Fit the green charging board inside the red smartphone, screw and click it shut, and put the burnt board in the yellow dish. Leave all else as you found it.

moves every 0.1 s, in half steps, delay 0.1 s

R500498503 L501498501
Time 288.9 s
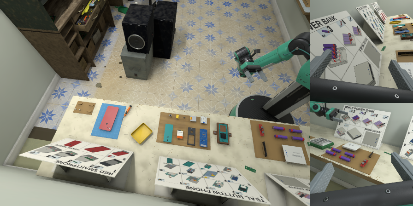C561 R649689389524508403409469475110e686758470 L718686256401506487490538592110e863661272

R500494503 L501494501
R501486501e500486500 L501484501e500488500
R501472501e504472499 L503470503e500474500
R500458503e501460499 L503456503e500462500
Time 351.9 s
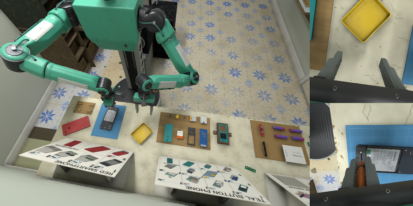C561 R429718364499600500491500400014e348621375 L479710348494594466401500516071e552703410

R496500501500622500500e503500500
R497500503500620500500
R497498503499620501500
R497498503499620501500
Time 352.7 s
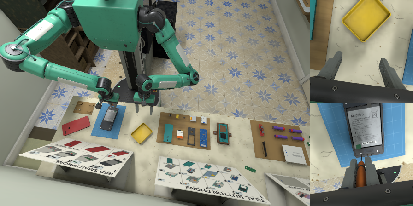C561 R429718364500600500405500530014e348620375 L479710348494594466401500516071e552704410

R499498504499618501500
R499498501500606500500
R499498501500566500500
hold
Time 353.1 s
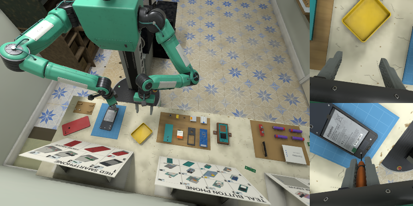C561 R429718364500600500455500589014e348620375 L479710348494594466401500516071e552704410

R499500501500504500500
hold
hold
hold
R500502503
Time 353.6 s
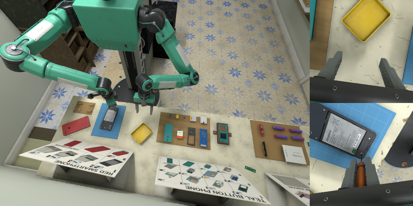C561 R429718364500600500459500591014e348621375 L479710348494594466401500516071e552704410

R500508503
R500518503
R499524501500492500500
R497528503500450500500e510514496
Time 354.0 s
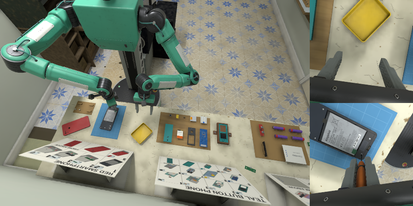C561 R429719364499600500459500591014e348622375 L479710348494594466401500516071e552704410

R497532503501406499500e506514497
R496534501501384499500e506518497
R496534501501380499500e503524497
R496534501500378500500e503518497
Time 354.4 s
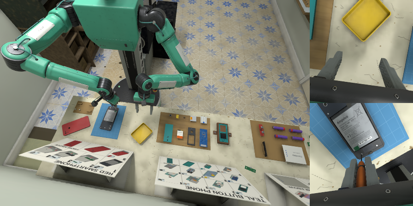C561 R429719364500600500411500546014e349621374 L479710349494594466401500516071e552704410

R496534501500378500500e503520497
R496534501500378500500e503520497
R496534501500378500500e507520496
R496534501500378500500e507520496
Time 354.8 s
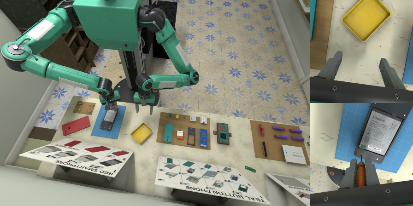C561 R430719364500600500408500460014e349621374 L479710349494594466401500515071e552704409

R496534501500378500500e503518497
R496534501501378499500e506518497
R496534501500380500500e503518497
R496534501500380500500e507518496
